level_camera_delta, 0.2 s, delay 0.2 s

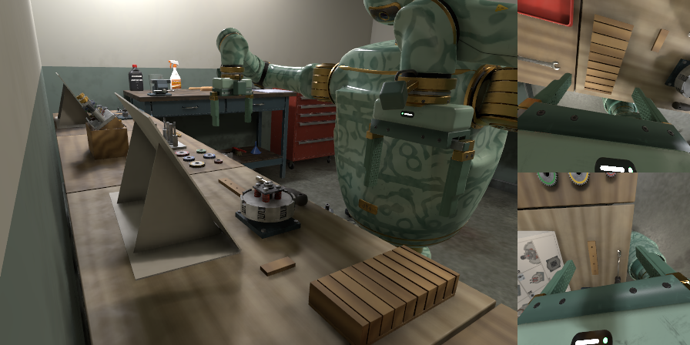R -75 162 994, 0 100 0, 74 0 67, 110. L 207 163 430, 0 100 -1, -52 0 85, 110. Base. Camera 342, 1 31 95, 100 -2 0

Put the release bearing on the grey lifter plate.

done
